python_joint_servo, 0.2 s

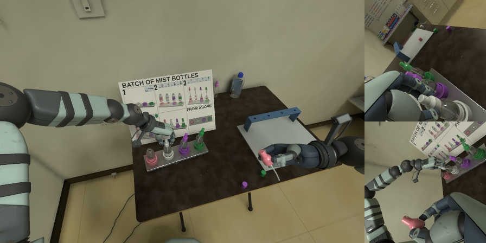R joints 156 43 -32 124 -73 -56 52, 309 -193 340, -47 82 32, 53 55 -64, 7, tips 14 27 105, 14 55 105, 5 37 53, -8 36 47. L joints 119 23 32 96 1 -23 -81, 507 64 113, -1 -3 -100, -23 97 -3, 13, tips 12 -25 104, 20 -53 106, 5 -49 105, -8 -36 47. Torso joints 665. Base. Head 0 48. Camera 132 -1 661, 67 0 -74, 0 -100 0
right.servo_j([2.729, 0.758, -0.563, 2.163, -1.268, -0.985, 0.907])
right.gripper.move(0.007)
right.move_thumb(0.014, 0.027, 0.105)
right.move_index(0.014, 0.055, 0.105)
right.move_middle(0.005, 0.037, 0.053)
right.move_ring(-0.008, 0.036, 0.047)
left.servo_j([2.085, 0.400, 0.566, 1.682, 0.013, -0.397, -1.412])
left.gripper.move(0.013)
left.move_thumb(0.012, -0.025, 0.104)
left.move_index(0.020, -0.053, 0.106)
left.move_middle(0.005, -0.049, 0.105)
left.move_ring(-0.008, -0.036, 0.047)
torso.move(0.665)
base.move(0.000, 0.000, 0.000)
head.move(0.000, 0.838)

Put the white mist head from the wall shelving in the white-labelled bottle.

right.servo_j([2.730, 0.758, -0.563, 2.163, -1.269, -0.986, 0.908])
right.gripper.move(0.000)
right.move_thumb(0.015, 0.042, 0.100)
right.move_index(0.015, 0.040, 0.100)
left.servo_j([2.036, 0.320, 0.531, 1.505, -0.068, -0.704, -1.609])
left.gripper.move(0.000)
left.move_thumb(0.015, -0.042, 0.099)
left.move_index(0.018, -0.039, 0.101)
left.move_middle(0.005, -0.046, 0.103)
